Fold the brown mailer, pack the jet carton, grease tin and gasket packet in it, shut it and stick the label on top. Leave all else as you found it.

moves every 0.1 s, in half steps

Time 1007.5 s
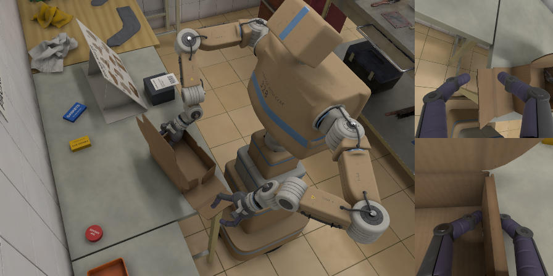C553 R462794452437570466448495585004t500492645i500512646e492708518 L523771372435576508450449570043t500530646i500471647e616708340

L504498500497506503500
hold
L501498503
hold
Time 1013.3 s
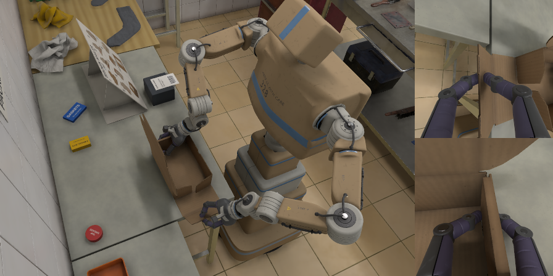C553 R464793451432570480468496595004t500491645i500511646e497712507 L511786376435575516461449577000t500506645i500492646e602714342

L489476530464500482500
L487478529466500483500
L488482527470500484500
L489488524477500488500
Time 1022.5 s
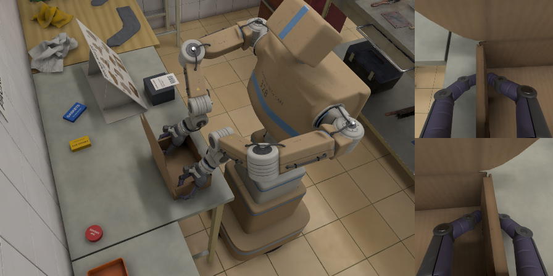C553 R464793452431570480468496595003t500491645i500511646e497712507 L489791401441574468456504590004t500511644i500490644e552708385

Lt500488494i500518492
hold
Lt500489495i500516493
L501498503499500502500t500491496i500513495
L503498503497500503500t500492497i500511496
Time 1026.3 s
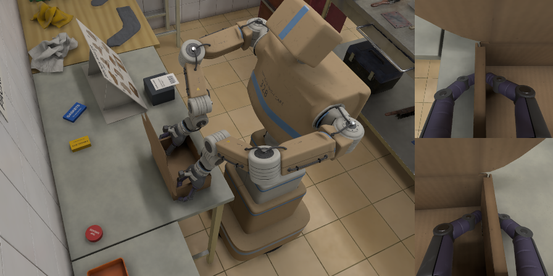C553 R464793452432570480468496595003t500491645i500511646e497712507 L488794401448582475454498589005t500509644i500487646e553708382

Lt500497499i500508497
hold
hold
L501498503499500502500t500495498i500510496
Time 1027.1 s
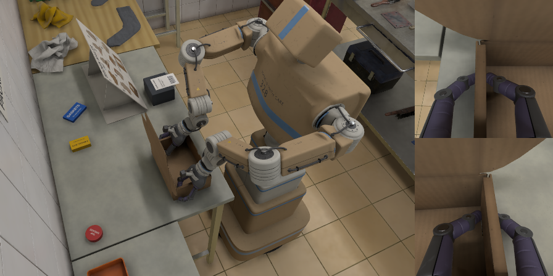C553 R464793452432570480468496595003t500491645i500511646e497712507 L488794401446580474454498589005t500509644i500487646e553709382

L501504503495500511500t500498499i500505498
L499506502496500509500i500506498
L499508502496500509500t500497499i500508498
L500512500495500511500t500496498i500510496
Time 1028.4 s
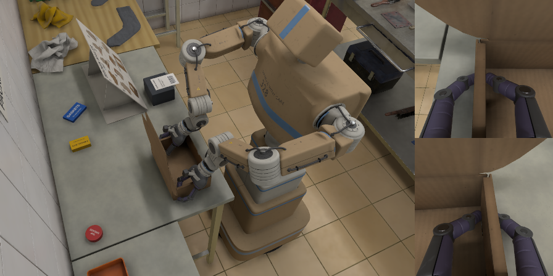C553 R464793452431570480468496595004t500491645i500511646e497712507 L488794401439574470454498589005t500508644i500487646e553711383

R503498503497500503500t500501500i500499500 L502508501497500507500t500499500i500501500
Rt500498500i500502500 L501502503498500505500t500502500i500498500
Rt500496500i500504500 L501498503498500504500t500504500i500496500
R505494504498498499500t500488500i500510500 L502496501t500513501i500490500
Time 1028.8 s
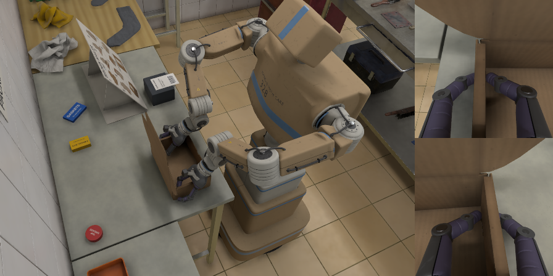C553 R464793452431569479468496595010t500488645i500515646e497713507 L488794401441575471454498589012t500512644i500484646e553710383

R510486507496496498500t500485501i500512500 Lt500514501i500489500
R518468513493494497500i500508500 Lt500510501i500493500
R525452518489490495500t500496500i500503500 L504498502
R527446519488490492500 L508492501t500502501
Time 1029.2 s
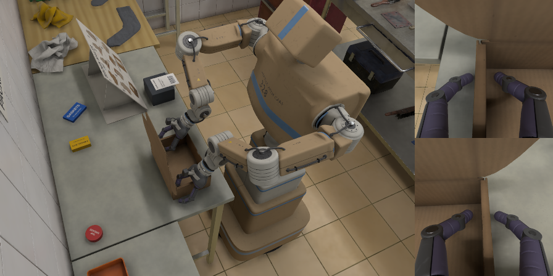C553 R468786454434570471463503593032t500475646i500524646e494708513 L488793401440574470454498589032t500524645i500476646e553710383

R529444519488490492500t500494500i500507500 L512484503501502503500
R529446519487492490500t500491500i500509500 L517470506502502505500
R526452520487494485500 L525460509504502506500
R521462522487500479500 L527456508505502504500
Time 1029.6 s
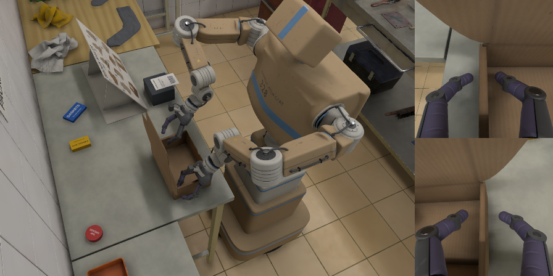C553 R473777458441571462459514590047t500467646i500531646e491700525 L491788402437573473455495589033t500525646i500476646e554707380

R515474524486506472500 L526456510505502504500e508468488
R515480526485510469500 L527456508505500504500
R513480525485510469500 L527458508507500503500t500499500i500501500
R513480525486508467500 L530462502513498501500t500495499i500506499
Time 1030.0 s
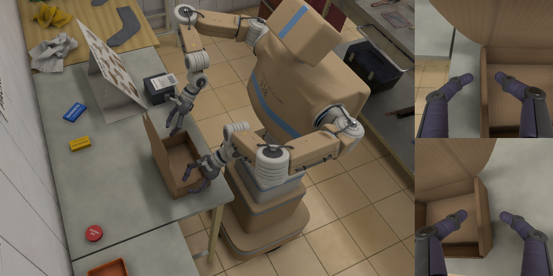C553 R476772464457579456471534589050t500466646i500533646e489698541 L497778404434572478456488589032t500525646i500476646e556700377

R513480525486508467500 L529466493515494500500t500499500i500501500
R514480524486510467500 L529474484521490498500
R513482525487510470500 L528480477523488497500t500501500
R513482525485510469500 L527484475526486496500
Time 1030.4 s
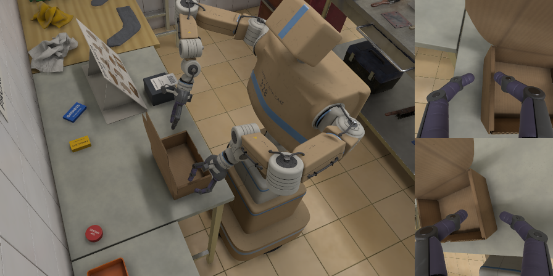C553 R479768470473582450488548587050t500466646i500533646e491699555 L503773401437576484449475582030t500524646i500477646e563696368

R513482525486510467500t500494500i500507500 L527484475526486496500
R515480526488512468500t500492500i500509500 L528484477526486496500
R514478528492516470500 L529484476527486494500
R514476528499520473500 L527484475526488496500
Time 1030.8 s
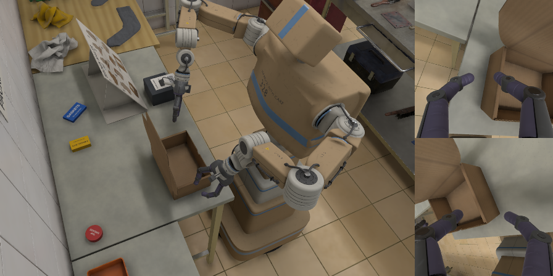C553 R482764476487583446510556583065t500459646i500541646e494700567 L509770396441580493440461570030t500523646i500477646e574696358

R515474526504524477500 L528484473526488496500
R514476524508528482500e503474497 L529486474526486496500
R513474525510528483500e505466489 L529484476526486496500
R513474525513528482500 L526484477526488496500
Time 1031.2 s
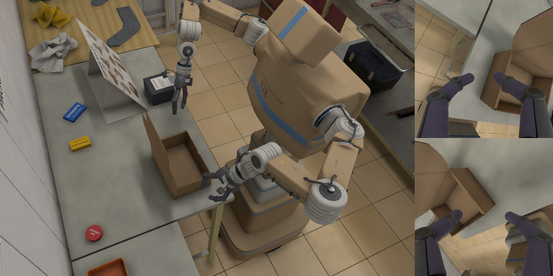C553 R485759481489587453534548581066t500458646i500541646e495695568 L514767390443582503433450555030t500523646i500477646e587697349

R513474525514528482500 L527484475527486494500
R514476524514528484500 L529484476527486494500
R514476524512530483500 L529484476526486496500
R512476523512528483500e504472486 L525486478523488497500
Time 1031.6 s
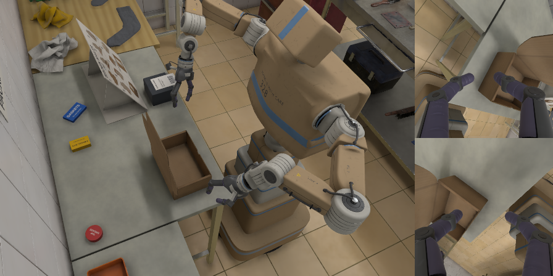C553 R487754487491593463557535574066t500458646i500541646e496689566 L520764385444582514426444537030t500523646i500477646e600699343

R510476522511524485500e509462489 L522488481520490496500
R508482517509518489500e509468491 L517492486514492498500
R506488511506514492500e506478492 L510492492510494498500
R503494508 L505494498
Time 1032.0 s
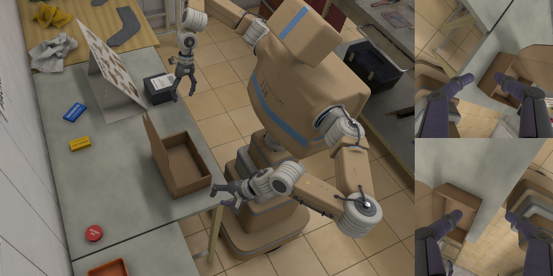C553 R488751490494595469568526568066t500458646i500541646e498682565 L523763382445582519423442527030t500523646i500477646e607701342

L502496501
hold
R504498502
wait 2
L504498502
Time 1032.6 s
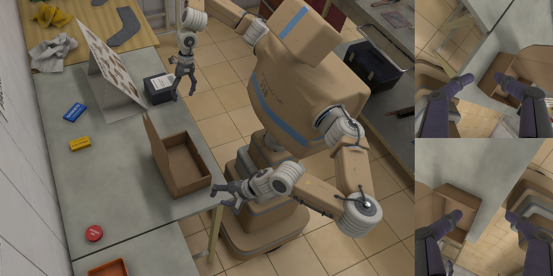C553 R488751490494595470569526568066t500458646i500541646e498682565 L523763382445582519423442527030t500523646i500477646e608701342

R504498502
hold
hold
hold
R502494501 L502492501
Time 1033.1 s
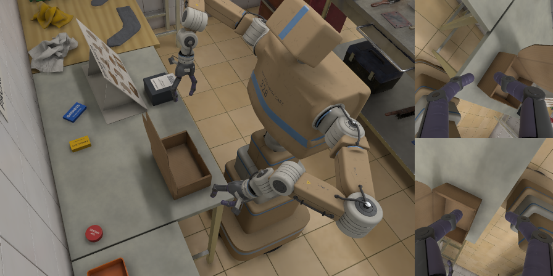C553 R489751490494595470569526568066t500458646i500541646e498682565 L523763382445582519423442527030t500523646i500477646e608701342

R502484501e490504493 L502482501e498500499
R502468501e486500492 L502468501e496496498
R501456503e489488491 L501456503e496486500
R501448503e492480490 L503446503e496480500
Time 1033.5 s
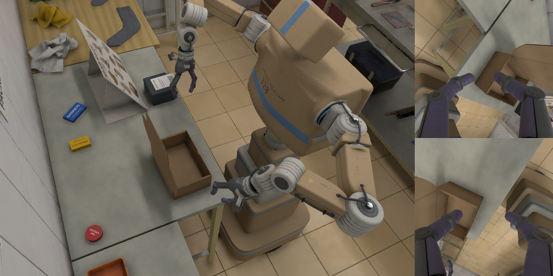C553 R489745490494595470569526568066t500458646i500541646e497681564 L523756382445582519423442527030t500523646i500477646e608699341

R502450501e492478490 L504448502500500500500e496476500
R504456502e493474490 L502456501e496474500
R504458502e495470491 L500458500e495472502
R502456501e497464492 L501456503e495472502
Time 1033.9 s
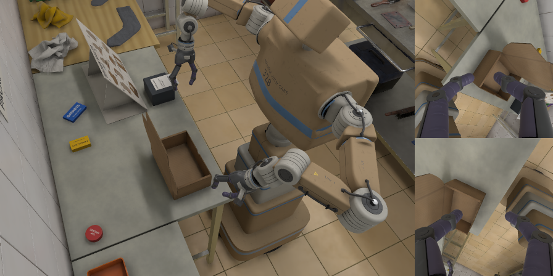C553 R489735490494595470569526568066t500458646i500541646e495675563 L523746382445581519423442527030t500523646i500477646e607693342

R502454501e498460495 L503454503e495472502
R503454503e500458496 L502454501e495472502
R503456503e500458496 L502456501e495474502
R502462501e499460497 L501462503e495476502
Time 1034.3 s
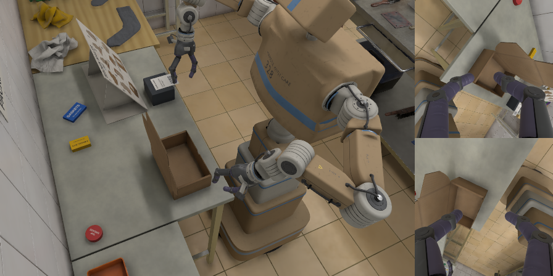C553 R489725490494595470569526568066t500458646i500541646e495666563 L523736382445581519423442527030t500523646i500477646e606687342

R502474501e497470497 L501474503e495486502
Le495502502
hold
L504498502
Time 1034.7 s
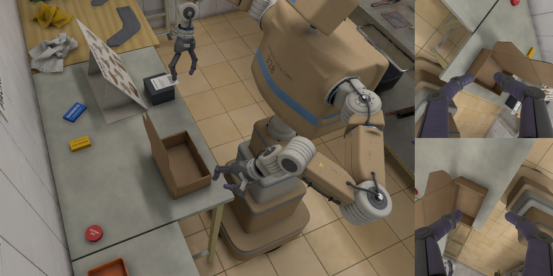C553 R489723490494595470569526568066t500458646i500541646e495662563 L523734382445582519423442527030t500523646i500477646e606686342

hold
hold
hold
B500498505
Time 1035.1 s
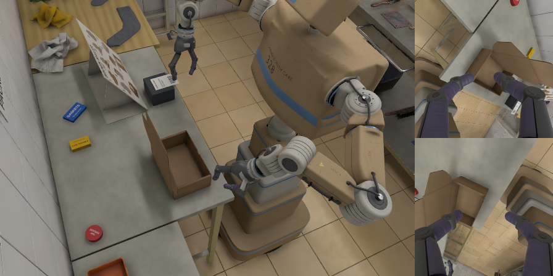C553 R489722490494595470568526568066t500458646i500541646e495662563 L523734382445582519423442527030t500523646i500477646e606685342

B500495512
B500492520
B500489528
B500486536
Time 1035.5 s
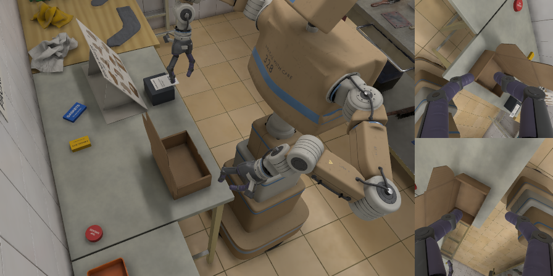C553 R486722486496595469564526573066t500458646i500541646e489662560 L529734381444582515421442522030t500523646i500477646e612685346

B500483544
B500480550
B500478555
B500475562
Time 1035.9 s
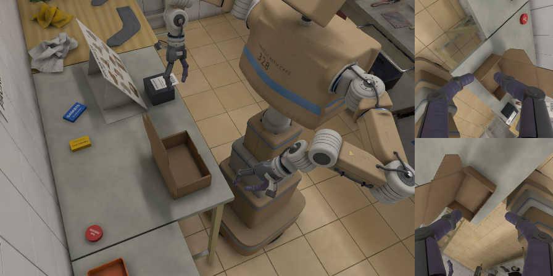C553 R483722478500595469553526581066t500458646i500541646e475662551 L539734379443582507419442511030t500523646i500477646e628685357

B501473569
B501472571
B501470576
B501469578
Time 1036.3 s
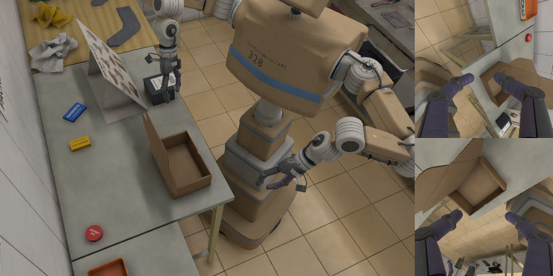C553 R480722462508595470532526591066t500458646i500541646e456662533 L559734381443582493419442490030t500523646i500477646e648685378

B501468578
B501467582
B502468582
B502468581
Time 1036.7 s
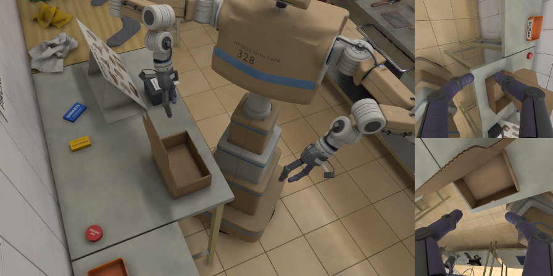C553 R481722446515595473508526596066t500458646i500541646e440662509 L577734387446582479424442471030t500523646i500477646e665685407

B501468579
B501469579
B501470577
B501471572
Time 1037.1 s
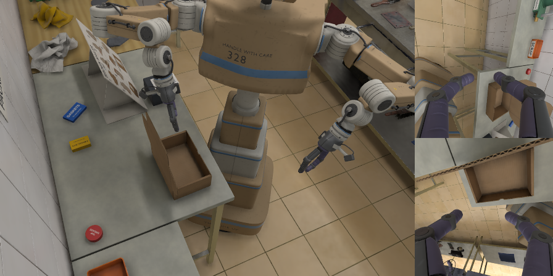C553 R485722433521595477487526596066t500458646i500541646e430662483 L592734396452582468432442455030t500523646i500477646e673685437

B501473566
B501476562
B500477557
B500480550
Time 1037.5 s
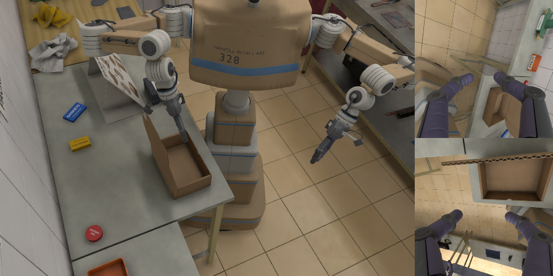C553 R491722421525595482467526591066t500458646i500541646e428662461 L603734407460582458443442442030t500523646i500477646e675685462

B500482546
B500485537
B500488529
B500492522
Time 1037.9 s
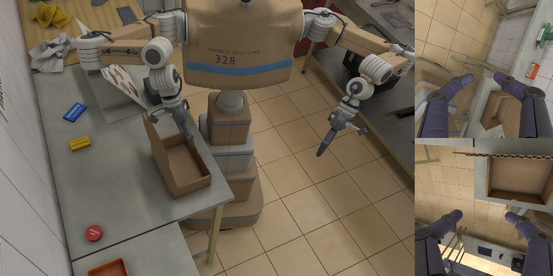C553 R495722416527595485458526587066t500458646i500541646e428662447 L608734414465582454449442436030t500523646i500477646e673685478

B500495514
hold
hold
hold
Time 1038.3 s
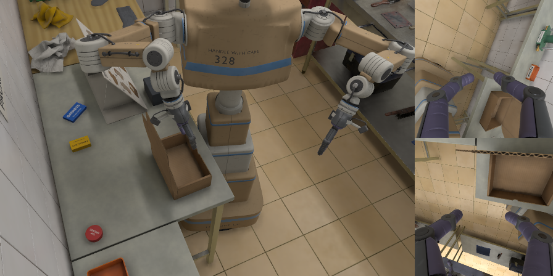C553 R496722415527595485456526586066t500458646i500541646e428662444 L609734415465582454451442435030t500523646i500477646e673685481

E494499
E474499
E442497
E409496
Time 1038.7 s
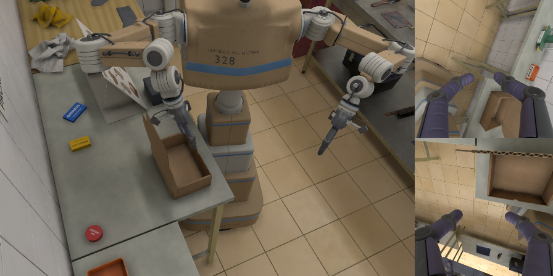C553 R496722415527595485456526586066t500458646i500541646e428662444 L609734415465582454450442435030t500523646i500477646e673685481

E381495
E366495
E364495
E376495
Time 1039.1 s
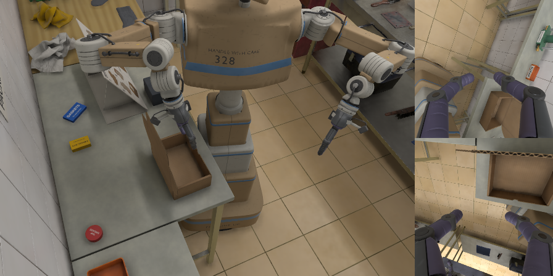C553 R496722415527595485456526586066t500458646i500541646e428662444 L609734415465582454450442435030t500523646i500477646e673685481

E400496
E435497
hold
hold
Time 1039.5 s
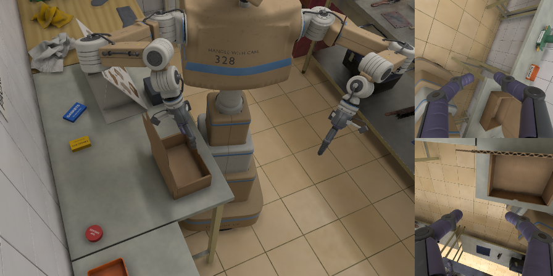C553 R496722415527595485456526586066t500458646i500541646e428662444 L609734415465582454450442435030t500523646i500477646e673685481

hold
hold
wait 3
Re500490503
Re500472510
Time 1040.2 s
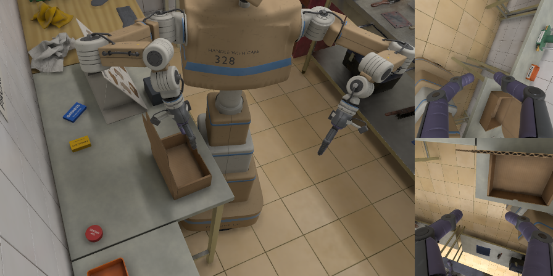C553 R496722415527595485456526586066t500458646i500541646e428661444 L609734415465582454450442435030t500523646i500477646e673685481

Re498462516
Re500462516
Re503464515
Re506464515
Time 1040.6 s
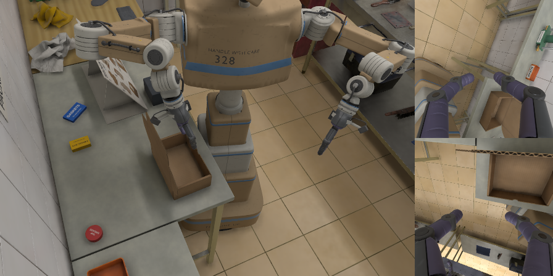C553 R496722415527595485456526586066t500458646i500541646e428653448 L609734415465582454450442435030t500523646i500477646e673685481

hold
Re503490502
hold
hold
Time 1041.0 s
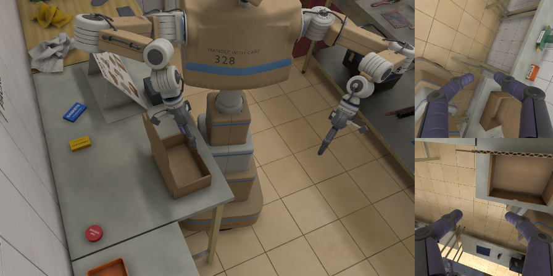C553 R496722415527595485456526586066t500458646i500541646e428649450 L609734415465582454450442435030t500523646i500477646e673685481

hold
R499488489501500496500
R494476472502502494500
R484466446506506492500
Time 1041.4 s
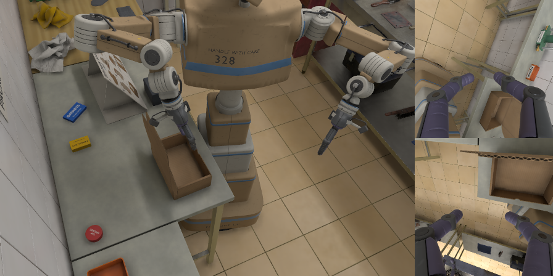C553 R496721413529595485457526586066t500458646i500541646e428649450 L609734415465582454450442435030t500523646i500477646e673685481

R475462426510508490500
R459466416513512490500
R444472417513516493500
R429492428511518496500
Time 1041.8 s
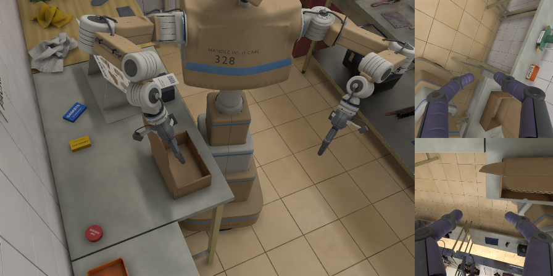C553 R487713394535593493467519592066t500458646i500541646e433648447 L609734415465582454450442435030t500523646i500477646e673685481

R422516448507520498500
R417540479497518498500
R417560511487514497500e420544539
R421570532481510495500e403554561
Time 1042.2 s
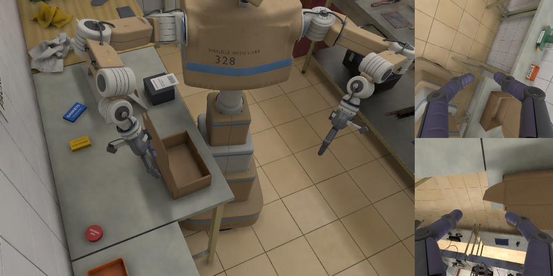C553 R470721388536592488479521596066t500458646i500541646e425654450 L609734415465582454450442435030t500523646i500477646e673685481

R429574543478508495500
R441576548478508498500
R450578550479506501500
R450580553478506503500
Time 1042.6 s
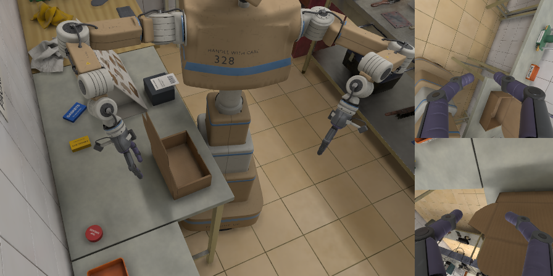C553 R457736396537589473484534593066t500458646i500541646e407669467 L609733415465582454450442435030t500523646i500477646e673685481

R449578554480504502500
R448574556482504503500
R444572558482504506500
R443566559487502510500
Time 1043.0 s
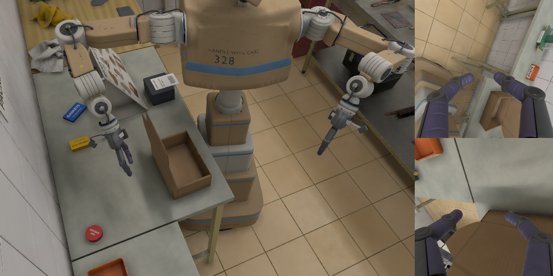C553 R446754407534585459486547587066t500458646i500541646e398682487 L609734415465582454450442435030t500523646i500477646e673685481

R439560561491500511500
R434552563494500513500
R430546565498500516500
R428536565502498520500
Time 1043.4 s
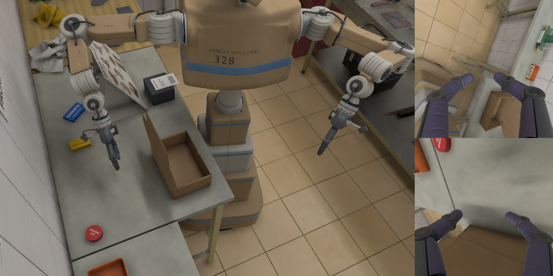C553 R429769422525585454481551584066t500458646i500541646e397688504 L609734415465582454450442435030t500523646i500477646e673685481

R425526565507496521500
R422516566511494524500
R420506564517494527500
R420498564522494527500e502492514
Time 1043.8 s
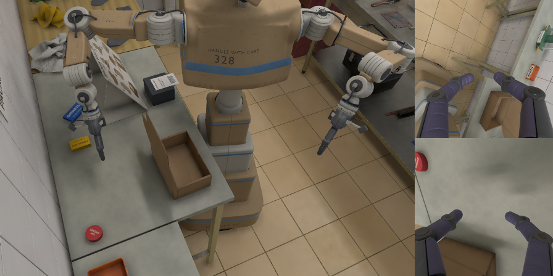C553 R411773436511592462469540587066t500458646i500541646e398687513 L609734415465582454450442435030t500523646i500477646e673685481

R423496561523494529500e501492506
R423498561526494528500e498488496
R424502560526492528500e497488490
R428514558524492527500
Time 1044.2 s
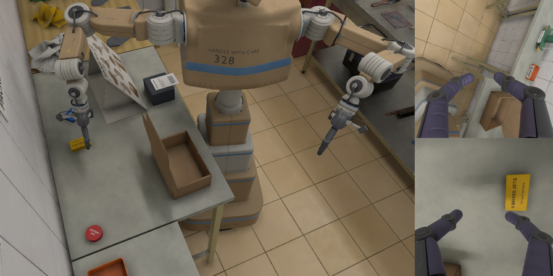C553 R393774450493597479459516590066t500458646i500541646e398685515 L609734415465582454450442435030t500523646i500477646e673686481

R436526551523494523500
R457532535516496515500
R478530518508498509500
R493516509
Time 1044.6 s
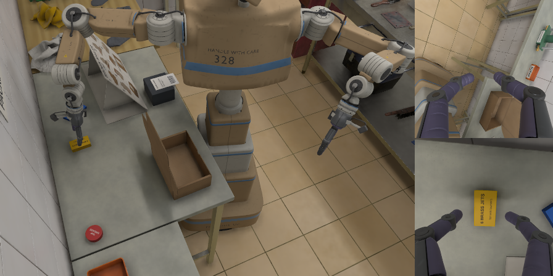C553 R383780458482598490455501589066t500458646i500541646e398684511 L609734415465582454450442435030t500523646i500477646e673685481

hold
hold
hold
hold
hold
